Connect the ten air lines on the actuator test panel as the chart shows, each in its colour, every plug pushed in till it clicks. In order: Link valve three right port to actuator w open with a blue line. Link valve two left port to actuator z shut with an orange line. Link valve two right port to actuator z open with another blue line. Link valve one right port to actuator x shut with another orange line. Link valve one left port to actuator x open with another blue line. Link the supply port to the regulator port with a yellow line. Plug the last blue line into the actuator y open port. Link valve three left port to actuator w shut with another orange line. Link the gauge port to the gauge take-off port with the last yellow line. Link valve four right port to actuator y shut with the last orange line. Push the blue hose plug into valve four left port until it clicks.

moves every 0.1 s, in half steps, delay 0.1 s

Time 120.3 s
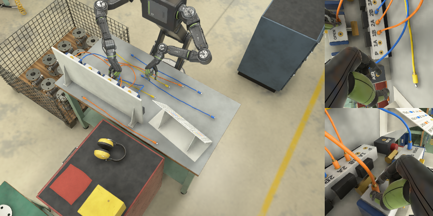C561 R431879516455571445588526460003t516535624i516559626m507545562r490544555l478542550e410827621 L498901531516567427598500521018t515476625i515430625m507457574r490460566l479461559e583852544

R496498496t501500500i501501500m500500501r500499501l500499501 L521502491500494500500
Rt501498500i501503500 L527506487500490500500
R498498500t500496500i500505500 L533508484500486500500
R504492504t499490500i499510500m500498503r500500503l501498502 L541510480500484500500
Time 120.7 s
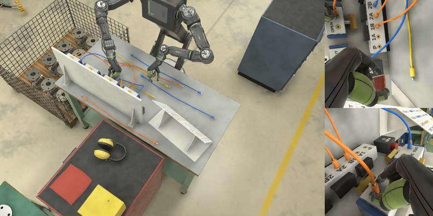C561 R430879515455571445588526460006t517533624i517562626m507545563r490543556l478541551e410828620 L503902528520567429596500527018t515476625i515430625m507457574r490460566l479461559e587852545

R510484507t498489500i499507500m500498507r500499503l501499503 L547512479498482500500
R522472509498506500500t498491500i499504500m499499508r500500505l501499506 L549512477498480500500
R531464510498514500500t499498500m499499507r500498505l501499504e512458495 L549510477500480500500
R539466512496522502500t499502500m500500505r500500504 L551510477500480500500
